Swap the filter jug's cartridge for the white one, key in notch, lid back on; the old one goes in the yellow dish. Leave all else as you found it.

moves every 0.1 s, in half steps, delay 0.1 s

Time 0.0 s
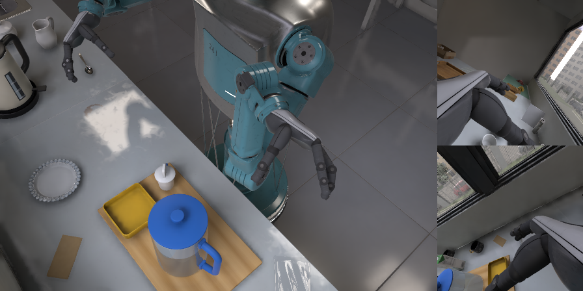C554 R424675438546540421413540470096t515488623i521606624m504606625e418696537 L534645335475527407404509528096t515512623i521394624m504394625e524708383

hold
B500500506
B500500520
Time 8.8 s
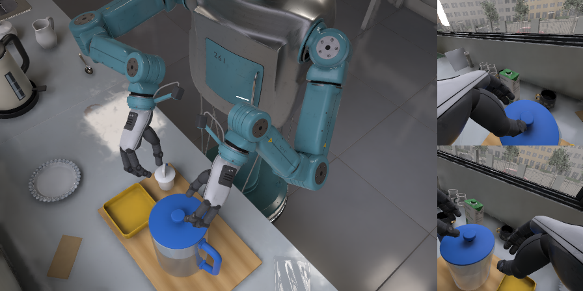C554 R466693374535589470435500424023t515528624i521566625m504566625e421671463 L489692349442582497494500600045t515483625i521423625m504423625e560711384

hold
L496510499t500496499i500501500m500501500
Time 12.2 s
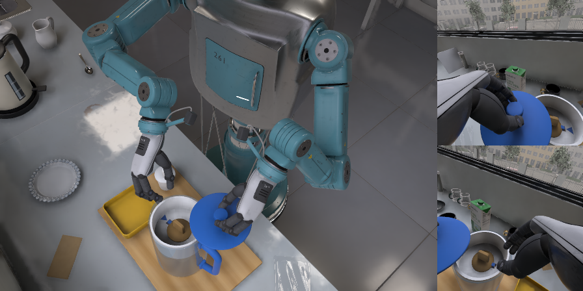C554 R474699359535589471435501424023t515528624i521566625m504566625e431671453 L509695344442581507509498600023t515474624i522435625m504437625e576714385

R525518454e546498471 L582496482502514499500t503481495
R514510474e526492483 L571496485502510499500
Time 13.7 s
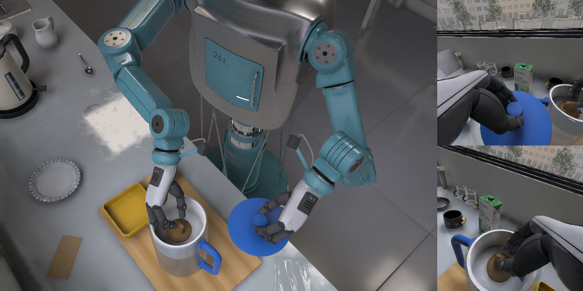C554 R481712349535589471436500423018t515531624i521564625m504565625e442671446 L527694340443581514520497598023t515474624i522435625m504438625e593712387

R505522497i500496500m500495500
Rt500502500i500496500m500495500
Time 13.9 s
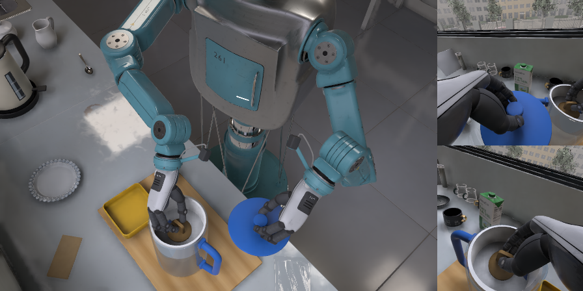C554 R481715349535589471436500423013t515533624i521561625m504562625e443673446 L528694340443581514520497598023t515474624i522435625m504438625e593712387

R498500501t500503500i500496500m500495500 Lt504481495
Ri500496500m500495500
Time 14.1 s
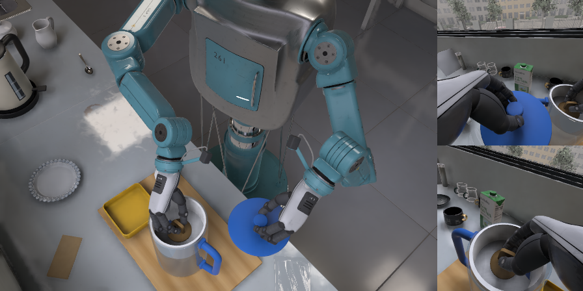C554 R482716348536589471436500423010t515534624i521559625m504559625e444673446 L528694340443581514520497598023t515474624i522435625m504438625e593712387

Rt500503500i500496500m500495500
Rt500499500i500499500m500499500
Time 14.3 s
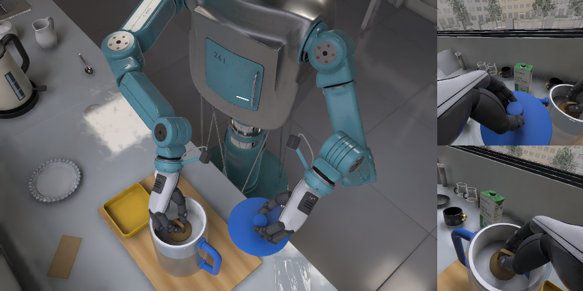C554 R482716348535589471436500423006t516536624i521557625m504557626e444673446 L527694340443581514520497598023t516474624i522435625m504438625e593712387

R501496502t500505498i500497498m500498498
R501476502t501512496i499493497m500497497
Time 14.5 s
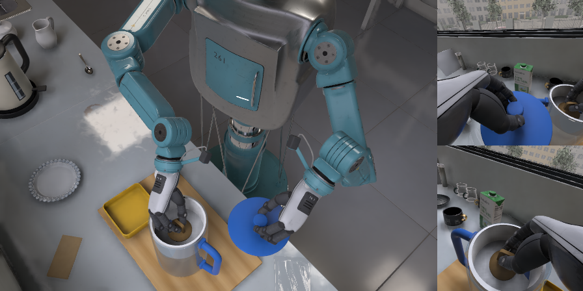C554 R481716348535589471436500423006t516535624i521556626m504556626e444673446 L527694340443581514520497598023t517474624i522435625m504438625e593712387

R500448500t501515494i499491496m500495497
R502424499500502500500t501514495
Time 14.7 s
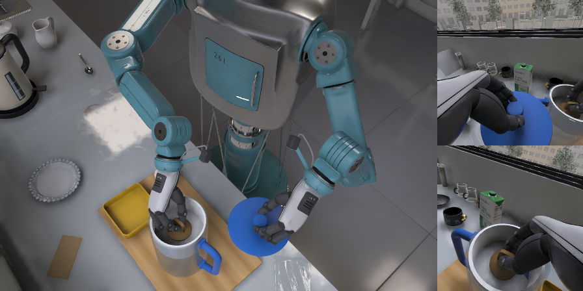C554 R481715349535589471436500423005t515536624i521556625m504556625e443672446 L527694340443581514520497598023t517474624i522435625m504438625e593712387

R500410500501506502500e505434495
R501400502500516500500e511424495
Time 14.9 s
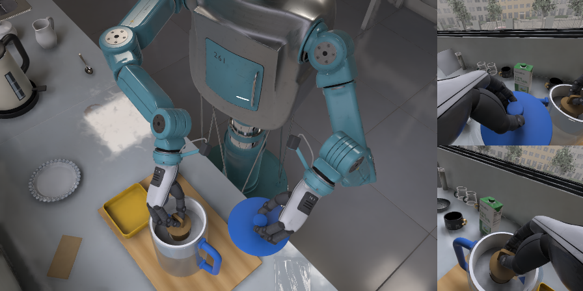C554 R481707349535589471436500423003t515538623i521556625m504556625e443668445 L527694340443581514520497598023t517474624i522435625m504438625e593712387

R494396508500526500500
R474416528500532500500
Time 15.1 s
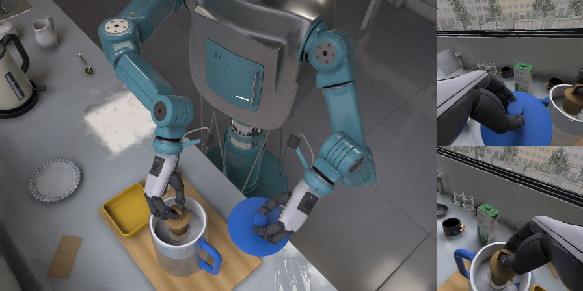C554 R481696349533589469432500427003t515537623i521555625m504556625e444660445 L527694340443581514520497598023t517474624i522435625m504438625e593712387

R450442546500534500500e469442525 Lt501481495
R427470561500534500500e450454536
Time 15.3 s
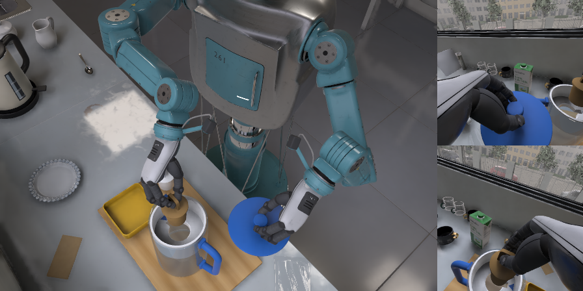C554 R479687351530589465424500435003t515537623i521555625m504556625e444654446 L528694340443581514520497598023t517474624i522435625m504438625e593712387

R417490570502532499500 L500498500
R416500572502530499500
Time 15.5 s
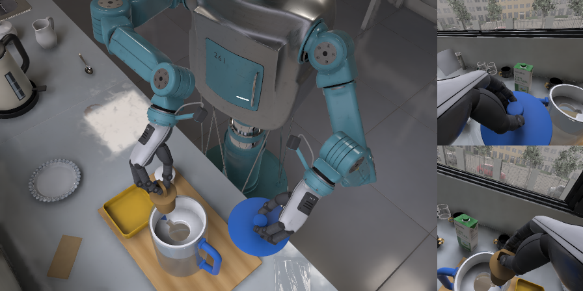C554 R472683357525589461416500445003t515537623i521555625m504556625e439648449 L527694340443581514520497598023t516474624i522435625m504438625e593712387

R416506572502532501500
R420520567502534501500
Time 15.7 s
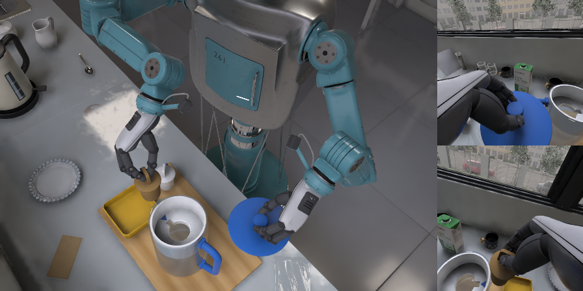C554 R463683365521589459411500455003t515537623i521555625m504556625e432647455 L528694340443581514520497598023t516474624i522435625m504438625e593712387

R431540560502536499500
R452568544502538499500
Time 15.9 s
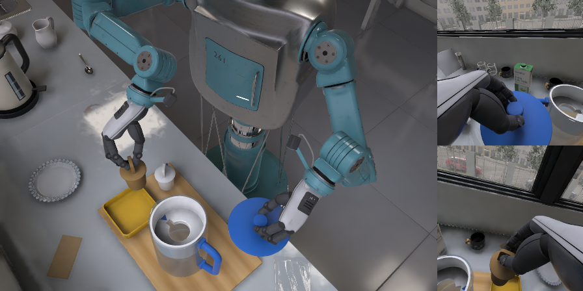C554 R454684372515589457406500467003t515537623i521555625m504556625e426647459 L528694340443581514520497598023t516474624i522435625m504438625e593712387

R470592527502538501500
R489606511502534501500
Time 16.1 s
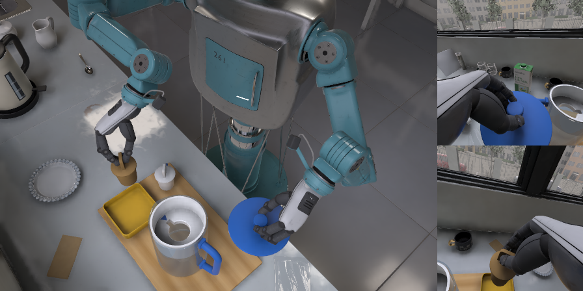C554 R448691377509589455402500480003t515537623i521555625m504556625e424650461 L528694340443581514520497598023t516474624i522435625m504438625e593712387

R499610504500532500500
R502610501500530500500
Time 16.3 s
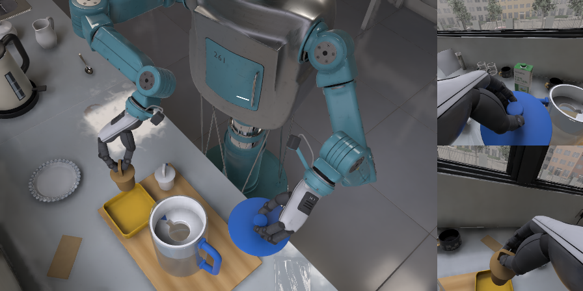C554 R446702378503589455400500493003t515537623i521555625m504556625e425655459 L528694340443581514520497598023t516474624i522435625m504438625e593712387

R502604501500528500500
R502582499500524500500
